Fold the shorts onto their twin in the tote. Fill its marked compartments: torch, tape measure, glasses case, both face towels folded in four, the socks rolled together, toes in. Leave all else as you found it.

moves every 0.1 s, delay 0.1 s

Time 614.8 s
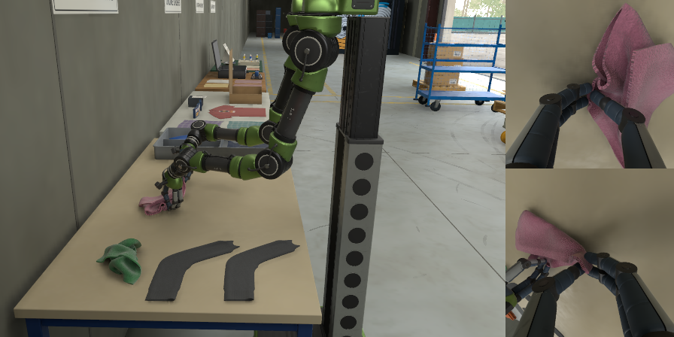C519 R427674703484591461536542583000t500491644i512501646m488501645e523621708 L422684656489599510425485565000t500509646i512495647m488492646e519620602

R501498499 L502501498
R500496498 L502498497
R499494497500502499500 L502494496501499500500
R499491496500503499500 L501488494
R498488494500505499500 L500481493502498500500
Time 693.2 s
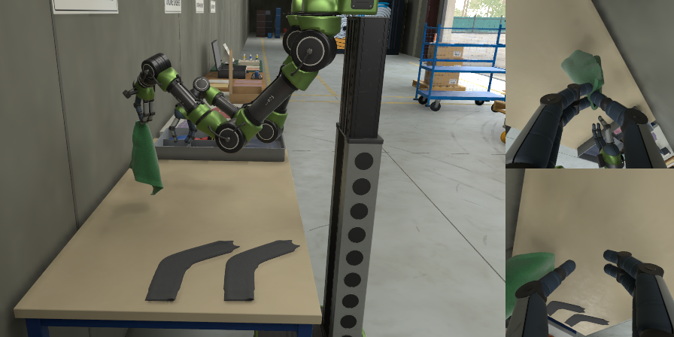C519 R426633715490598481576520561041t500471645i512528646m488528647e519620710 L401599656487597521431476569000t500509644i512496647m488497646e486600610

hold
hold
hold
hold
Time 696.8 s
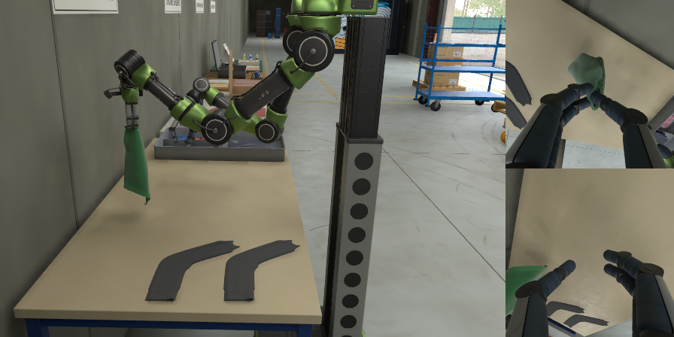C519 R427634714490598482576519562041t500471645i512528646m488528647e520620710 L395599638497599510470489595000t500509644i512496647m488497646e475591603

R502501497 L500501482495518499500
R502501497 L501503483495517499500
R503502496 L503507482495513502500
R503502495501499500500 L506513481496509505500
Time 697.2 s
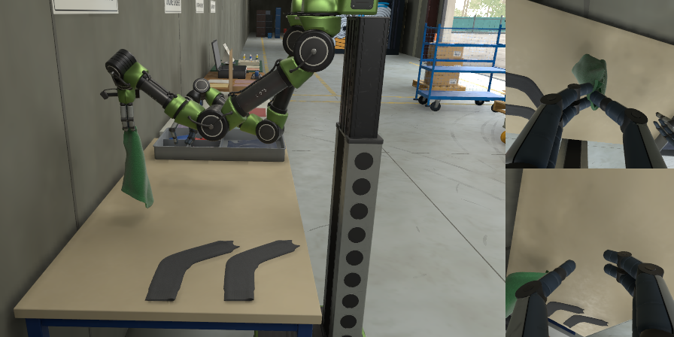C519 R427634714490598482576519562041t500471645i512528646m488528647e520620709 L394600632499600505489495599000t500509644i512496647m488497646e472588601

R503503495 L509520482497506506500
R503503494 L510523484498505506500
R503503494 L511525488498504506500
R503504494501499500500 L512526490498503506500
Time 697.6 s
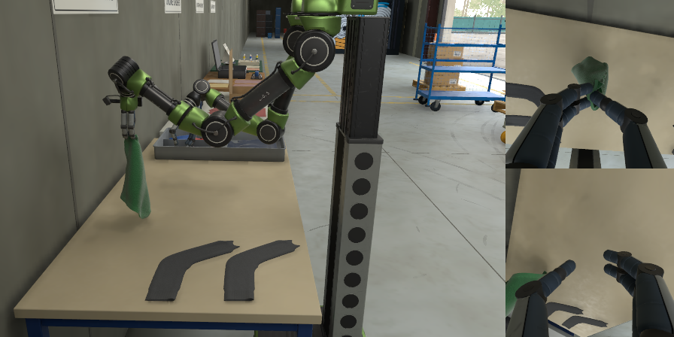C519 R427636712490598483575519563041t500471645i512528646m488528647e521620709 L396607626493600502497498600000t500509644i512496647m488497646e475592599

R503504494 L513527493498502506500
R504505493501499500500 L514527495498501505500
L511520497499501503500
L507511498
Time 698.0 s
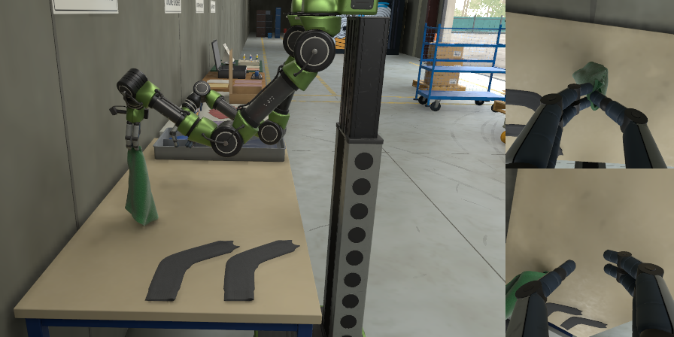C519 R428637710491598483575518564041t500471645i512528646m488528647e522621708 L399616624487599500500500600000t500509644i512496647m488497646e482600597

hold
hold
hold
hold
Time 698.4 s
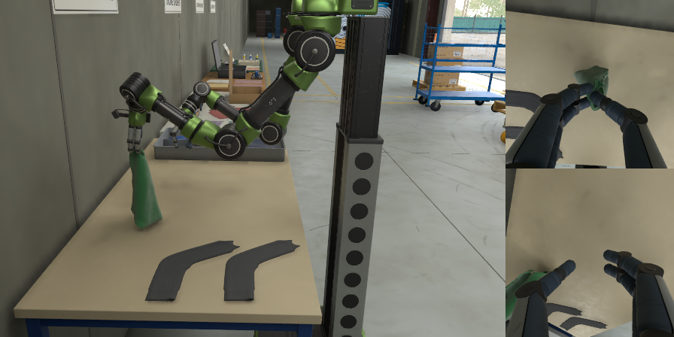C519 R428638710491598484575518564041t500471645i512528646m488528647e523621707 L400618623486599500500500600000t500509644i512496647m488497646e485602597

hold
hold
L502499501
L501499501
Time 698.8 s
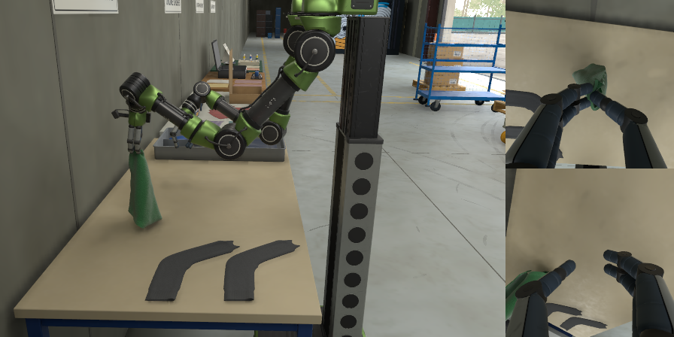C519 R428638710491598484575518564041t500471645i512528646m488528647e523621707 L400618623486599500500500600000t500509644i512496647m488497646e485602597

hold
hold
hold
hold
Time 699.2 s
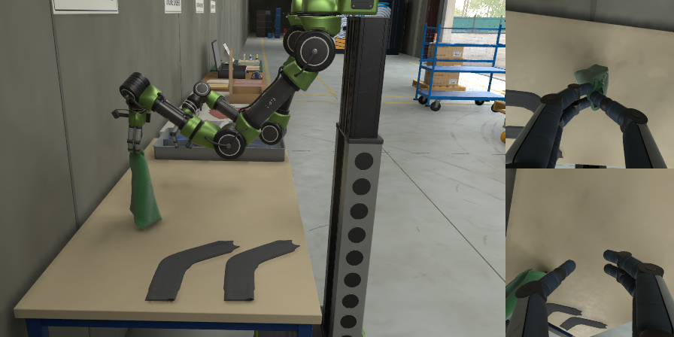C519 R428638710491598484575518564041t500471645i512528646m488528647e523621707 L400618624486599500500500600000t500509644i512496647m488497646e485602597

R503502496501499499500 L509510499501498502500
R505506492502498499500 L517521499501497503500
R506509488 L525531499501495503500
R506509487502498500500 L528531499501495503500
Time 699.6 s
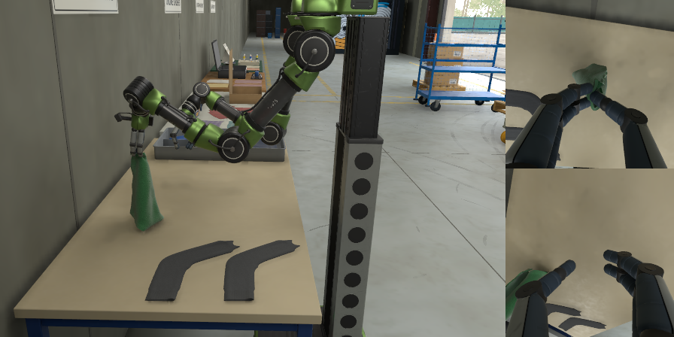C519 R429639708492598485574516565041t500471645i512528646m488528647e523621707 L403622624484599501498499600000t500509644i512496647m488497646e488604597

R506509486502498500500 L530531499501495503500
R506510486502498500500 L530530499501495503500
R506510486502498500500 L531530500501495503500
R506511486502498500500 L531529500501495503500
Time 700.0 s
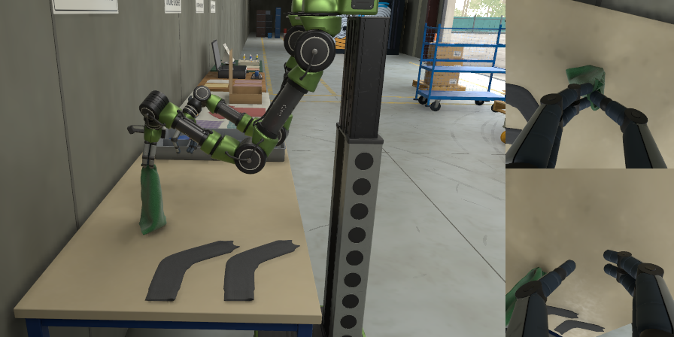C519 R430642704492599487573515567041t500471645i512528646m488528647e525622705 L412632623481598501492498600000t500509644i512496647m488497646e500613595

R506511486502498499500 L532528500501496503500
R507511486502498499500 L533528500501495503500
R506510486502498499500 L533528500501495503500
R506510486502498500500 L533528500501493503500
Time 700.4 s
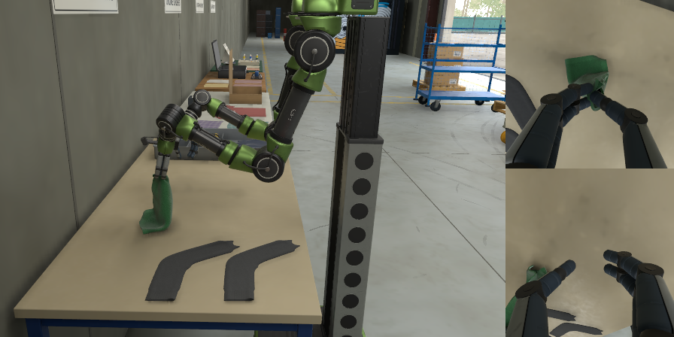C519 R432646699494599489571512569041t500471645i512528646m488528647e528622704 L422641623478597501487496599000t500509644i512496647m488497646e515619594

R506510486502498500500 L532528500502492503500
R507510486502498500500 L533528500502491502500
R507510486502498500500 L533528500503490502500
R506510486502498500500 L533527500503490502500
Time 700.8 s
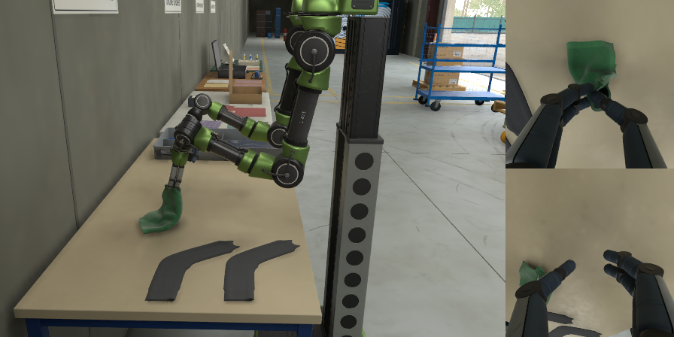C519 R433650695494599491570510571041t500471645i512528646m488528647e530623702 L432651622475597501478493597000t500509644i512496647m488497646e530623592

R506510486502498500500 L533527500503490502500
R506511486502498499500 L534526501503490502500
R506511486502498499500 L534525501502490502500
R506510486502498499500 L535525500502490502500
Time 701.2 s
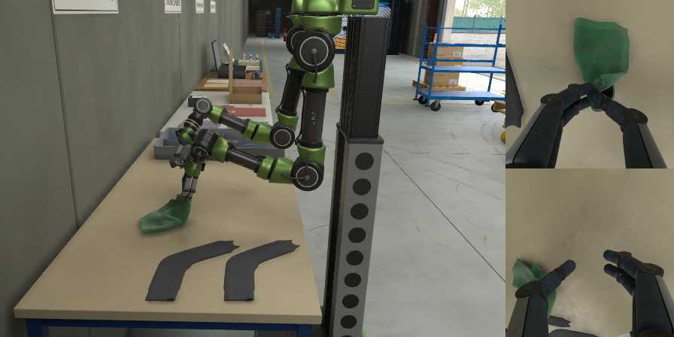C519 R435653690495600493568508573041t500471645i512528646m488528647e532623701 L443660622473596501467490594000t500509644i512496647m488496646e545624590

R506510487502498500500 L535525500503490503500
R506510487501498500500 L535524500503490503500
R505509488501498500500 L532521500503491502500
R505508489501498500500 L528518500502492502500
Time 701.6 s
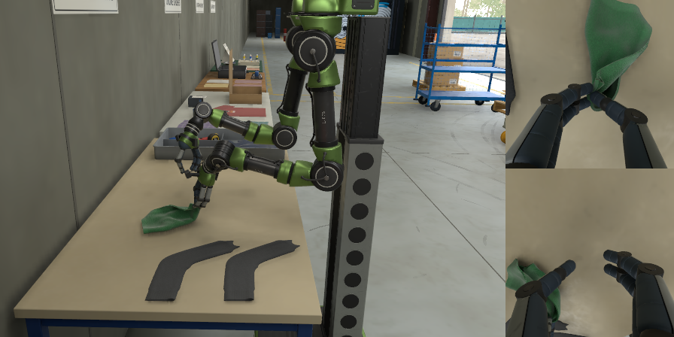C519 R436657686496600495567506574041t500471645i512528646m488528647e534623701 L454668621470596501457486589000t500509644i512496647m488496646e560623587

R504506491 L522514501502494501500
R503505494501499500500 L517510500501496501500
L511506500
hold
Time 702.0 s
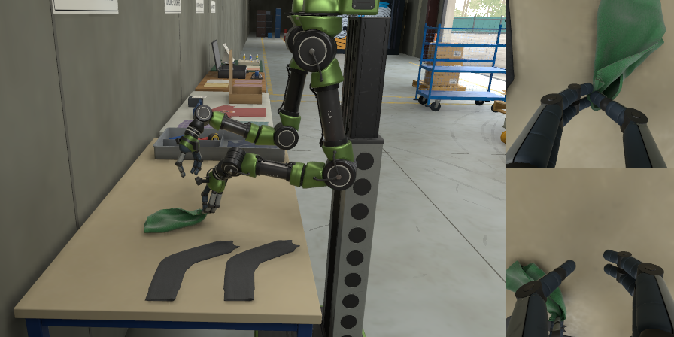C519 R437659683496600496565505576041t500471645i512528646m488528647e535623700 L461672621469595501451484586000t500509644i512497647m488496646e569621583

R501500499 L502501500500499500500
hold
hold
hold
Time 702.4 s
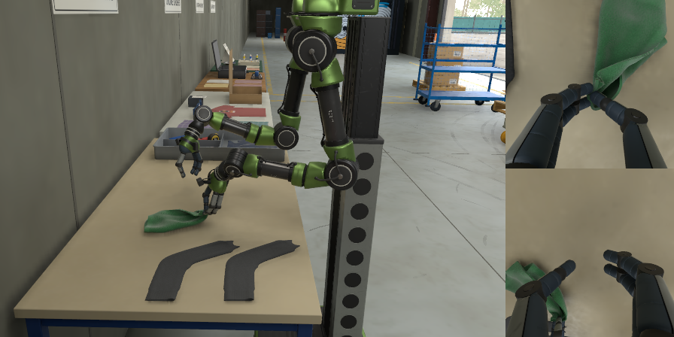C519 R437659683496600496565505576041t500471645i512528646m488528647e535623700 L461673621469595500451484585000t500509644i512497647m488496646e571620583

L501499500
R501502500
R501506500e499507500 L501498500e500507500
R501512500e499513500 Le500513500
R501516500e499519500 Le500519500
R501519500e499522500 Le499522500
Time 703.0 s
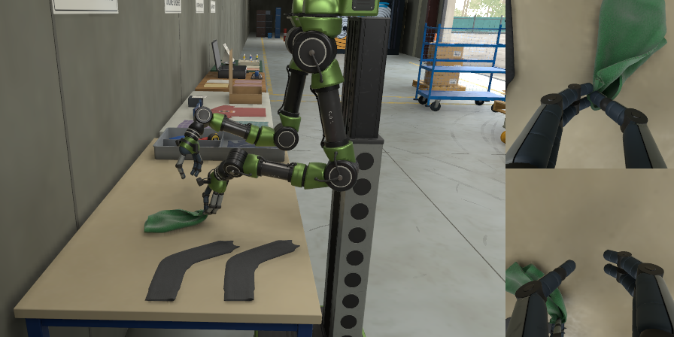C519 R437661683496600496565505576041t500471645i512528646m488528647e535625700 L462673621469595500451484585000t500509644i512497647m488496646e571622583

R501522500e499523500 Le499524500
R501523500e499525500 Le498525501
R501523500e499524500 L501499500e498525501
R501521500e499522500 Le497523501
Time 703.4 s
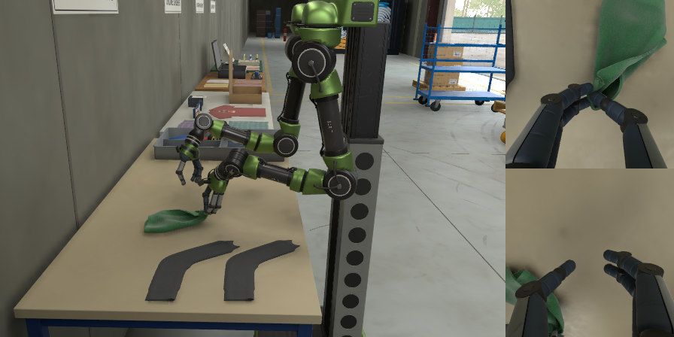C519 R437668683496600496565505576041t500471645i512528646m488528647e535632700 L461673621469595500451484585000t500509644i512497647m488496646e570629583

R501517500e499518500 L501500500e497519501
R501512500e499513500 Le498514501
R501507500
L501500500
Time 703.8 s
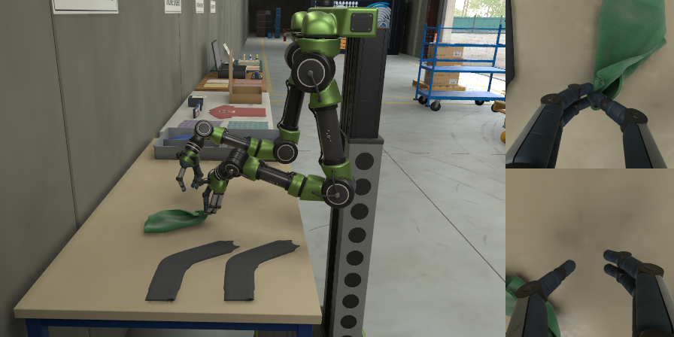C519 R437675683497600496565505576041t500471645i512528646m488528647e535639700 L462673621469595501451484585000t500509644i512497647m488496646e570636583

hold
hold
R499498498500497500500
R496496495500495500500
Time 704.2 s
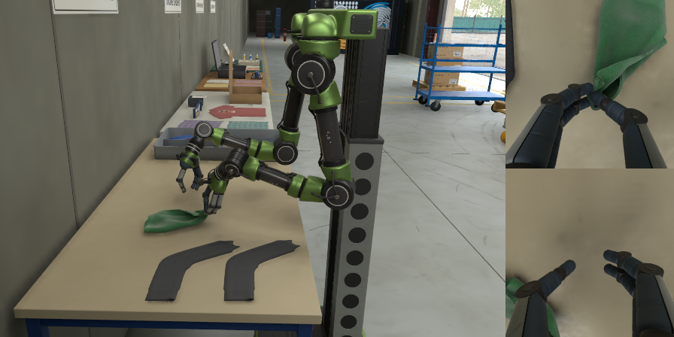C519 R437675683496600496565505576041t500471645i512528646m488528647e535640700 L462673621469595500451484585000t500509644i512497647m488496646e569637583

R493493492500491500500
R490491489500487500500
R487488485499483500500
R484486481499480500500
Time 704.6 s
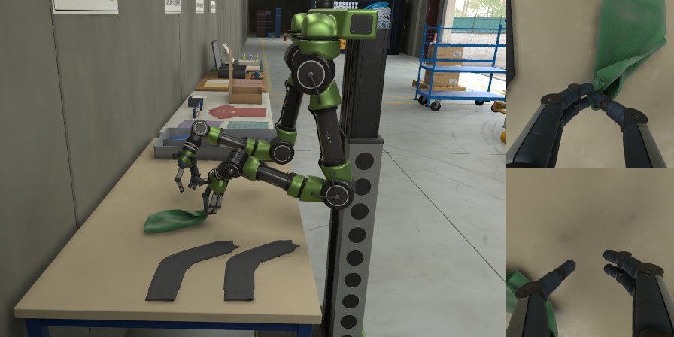C519 R434673680497600496557505582041t500471645i512528646m488528647e531639700 L462673621469595500451484585000t500509644i512497647m488496646e569637583

R483486479499478500500
R483486477499478500500
R484488477499477500500
R485490476499477500500
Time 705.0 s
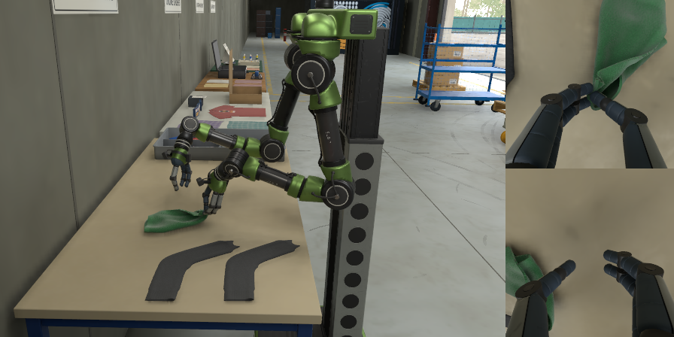C519 R429669674498600494535506593041t500471645i512528646m488528647e521637699 L461673621469595500451484585000t500509644i512497647m488496646e569637583

R485494476499477500500
R486496475499477500500
R486498475499477500500
R486499474499477500500
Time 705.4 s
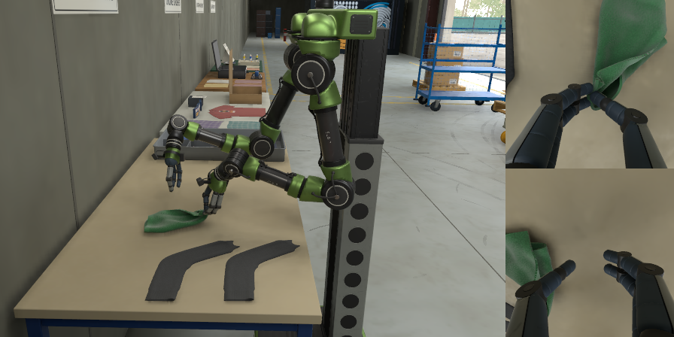C519 R423667666500600493510507599041t500471645i512528646m488528647e510633696 L462673621469595500451484585000t500509644i512497647m488496646e570637583

R487500473499477500500
R487500473499478500500
R488501472500478500500
R488502472500478500500
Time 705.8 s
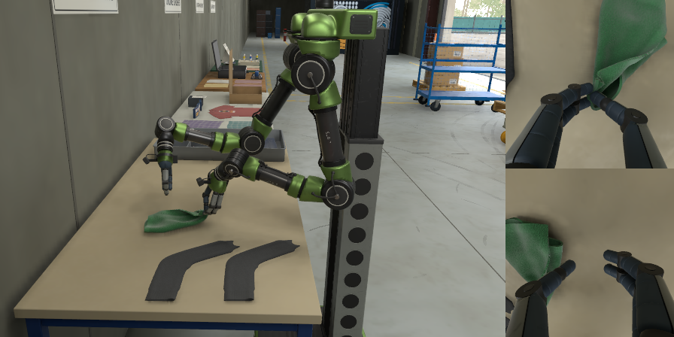C519 R418668657502600493484507598041t500471645i512528646m488528647e500627693 L461673621469595500451484585000t500509644i512497647m488496646e570637583

R489503471500477500500
R489504471499477500500
R490506470499477500500
R490507470499478500500
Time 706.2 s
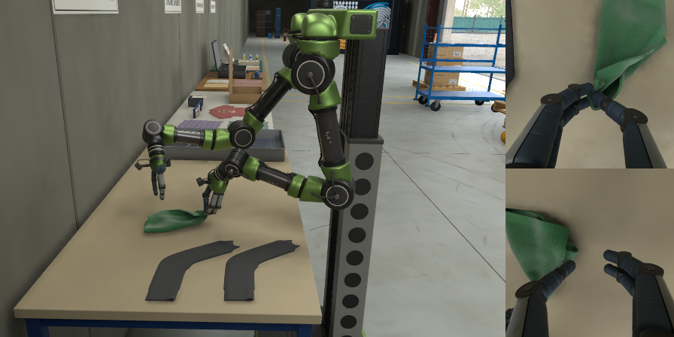C519 R414669648504600493459508591041t500471645i512528646m488528647e490620688 L462673621469595500451484585000t500509644i512497647m488496646e570637583

R492507472499480500500
R494507476499482500500
R496506482499486500500
R497505487500490500500
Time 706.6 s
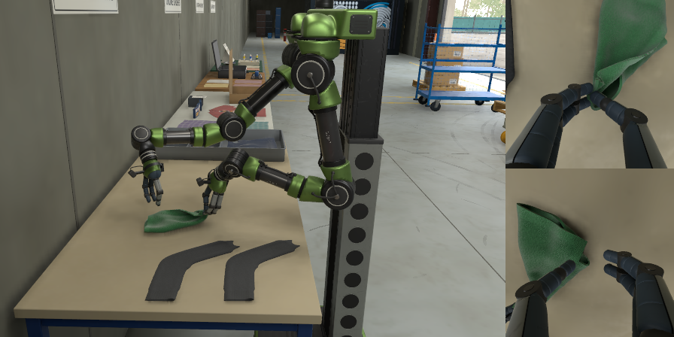C519 R410672639506600493440509579041t500471645i512528646m488528647e480610681 L461673621469595500451484585000t500509644i512497647m488496646e570637583

R499502493500494501500
hold
hold
R501499500
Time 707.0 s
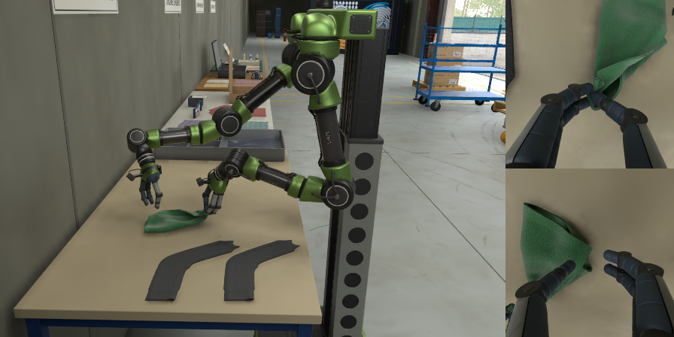C519 R409673637506600494434508575041t500471645i512528646m488528647e476605678 L462673621469595500451484585000t500509644i512497647m488496646e570637583

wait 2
R501502499500501500500t500502500i500499500m500498500
R502505498500503499500t500507499i500495499m500494499
R503510497499505499500t500502500i500498500m500498500
R503514496499506499500t500507498i500494499m500494498
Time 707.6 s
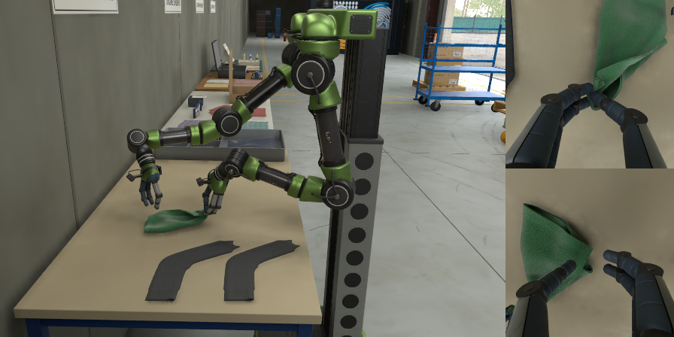C519 R409674636506600494435508575037t500473645i512527646m488526647e476605678 L462673621469595500451484585000t500509644i512497647m488496646e570637583

R503517497499507500500t500498500i500501500m500501500
R502518498499507500500t500498501i500501501
R502515499m500503501
R501512500
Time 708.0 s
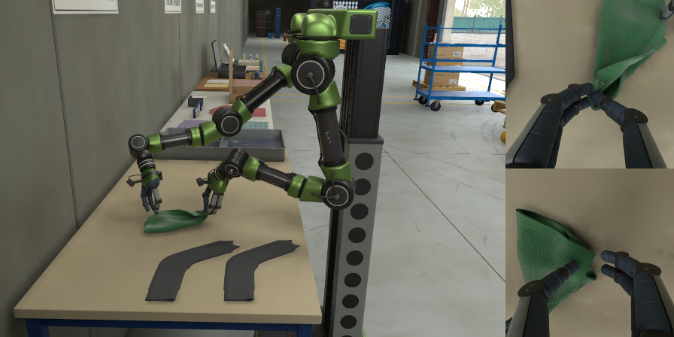C519 R410679635506600492441510580033t500474645i512525646m488524646e477605678 L462673621469595500451484585000t500509644i512497647m488496646e570637583

R501509500
R501508500
R501506500
R502505501
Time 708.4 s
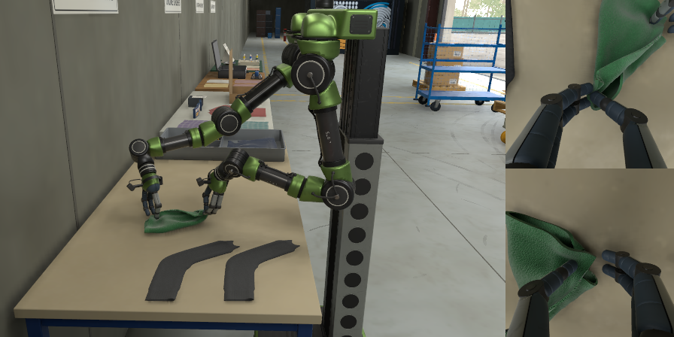C519 R410683635506599492442510581035t500473646i512526647m488526647e476604678 L462673621469595500451484585000t500509644i512497647m488496646e570637583

Rt500499500
hold
hold
R503502499501502501500t500505500i500494500m500495500
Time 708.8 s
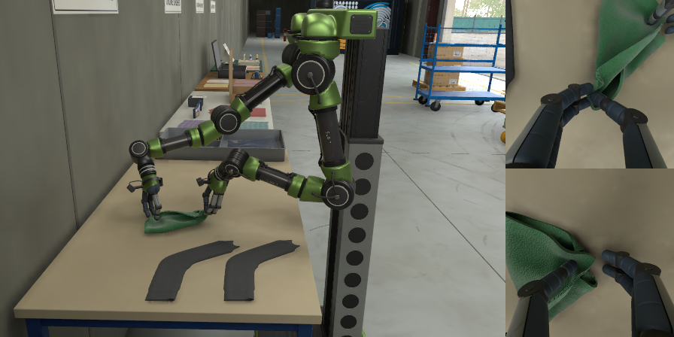C519 R410684635506599491442510581036t500473645i512526647m488526647e475603678 L462673621469595500451484585000t500509644i512497647m488496646e570637583

R504502498503504502500
R505502498503506502500i500494500m500495500
R505501498502506501500t500505500i500494499m500495500
R505502498501504501500t500504500i500494499m500495500
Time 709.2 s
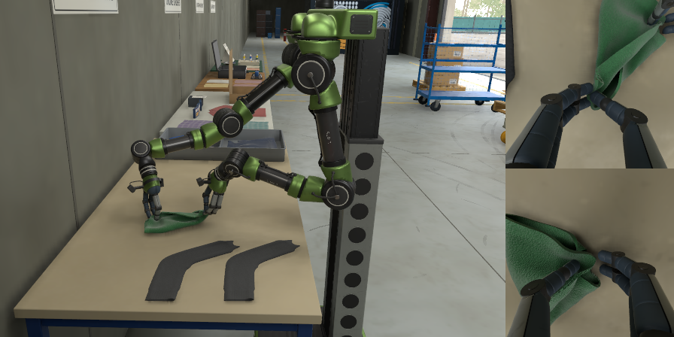C519 R411684634504600493446508584026t500477645i512520647m488521647e477606678 L462673621469595500451484585000t500509644i512497647m488496646e570637583

R504502498t500504500i500494500m500495500
R504502498501501501500t500504500m500495500
R504501498t500503501i500496500m500495500
R504501497t500503501i500495500m500495500
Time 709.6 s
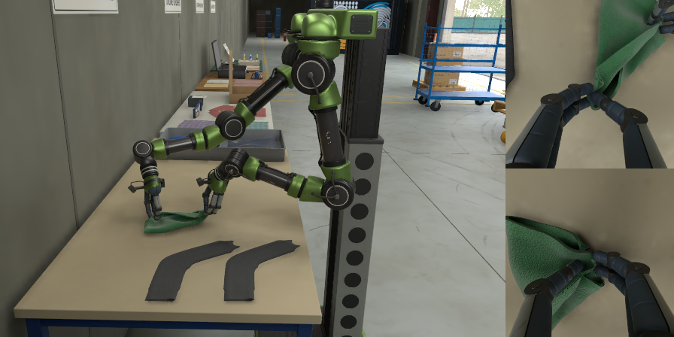C519 R411684633504600494448507585015t500482645i512514647m488515647e480608678 L462673621469595500451484585000t500509644i512497647m488496646e570637583

R504501497501500501500t500503501i500495500m500495500
R504502497t500504500i500495500m500495500
R504502497t500504500i500494500m500495500
Rt500504501i500494500m500495500
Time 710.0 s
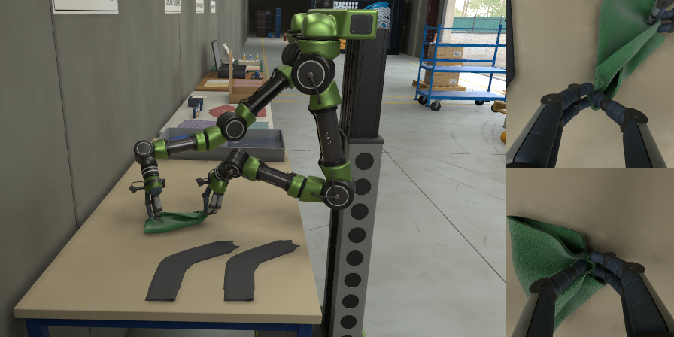C519 R412684631503600494448507585004t500488645i512508647m488510647e481609677 L462673621469595500451484585000t500509644i512497647m488496646e570637583

R503502500501500500500t500503501i500494500m500494500
R502502501t500504500i500494499m500493499
Rt500499500m500492499
Rt500511495i500490495m500489495
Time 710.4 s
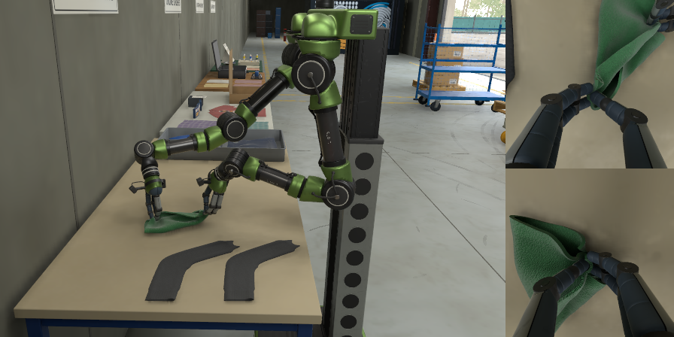C519 R412683631503600495448506585000t500490646i512505648m488507648e481609677 L462673621469595500451484585000t500509644i512497647m488496646e570637583

Rt500521489i500482490m500482490
Rt500529483i500476486m500476486
hold
hold
Ri500480488
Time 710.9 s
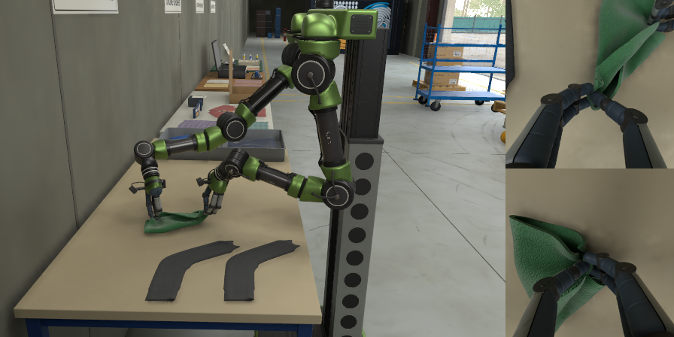C519 R412684631503600495448506585000t500492644i512500646m488505647e481609677 L462673621469595501451484585000t500509644i512497647m488496646e570637583

R501497502e500496500 L501495501e499496500
R501489502e500488500 L501487501e499488500
R501479501e500480500 L501477501e499480500
R501470501e501476500 L501470500e499475501
R502468501e501474500 L501468500e498474501
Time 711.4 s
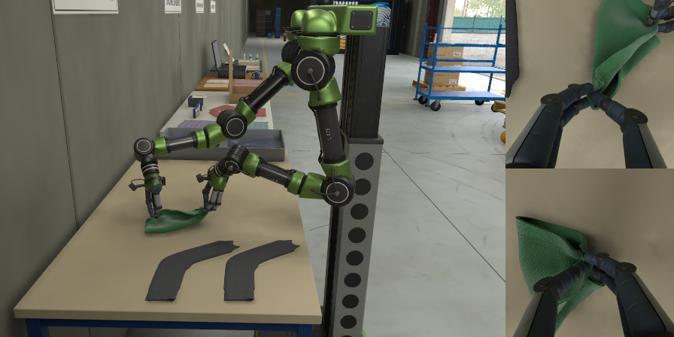C519 R412680631503600495448506585000t500492644i512500646m488505647e481607677 L461669621469595500451484585000t500509644i512497647m488496646e570634583

R502469501e501473500 L501469500e498473501
R502472501e499471500 L501472501e499473501
R501478500e497470499 L501479501e500473500
Re497478499
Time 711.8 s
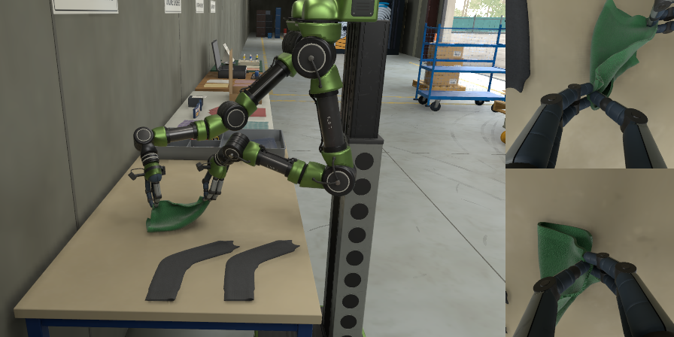C519 R413670631503600495448506585000t500492644i512500646m488505647e482599677 L462659621469595501451484585000t500509644i512497647m488496646e569625583

hold
R501499501
hold
hold
hold
